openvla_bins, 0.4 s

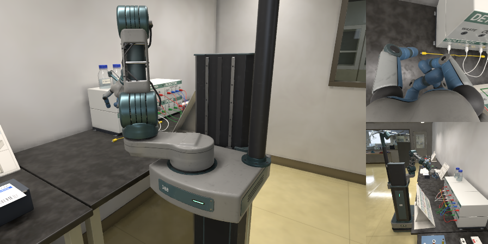R -324 -75 1137, -41 66 63, 90 17 41, 9, tips 0 -42 157, 3 0 151, 0 -13 138, 23 0 98. Base. Camera 1250, -2 -96 -29

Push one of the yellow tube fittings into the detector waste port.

116 182 167 114 215 140 27 128 128 128 128 128 128 128 128 128 128 128 128 128 128 128
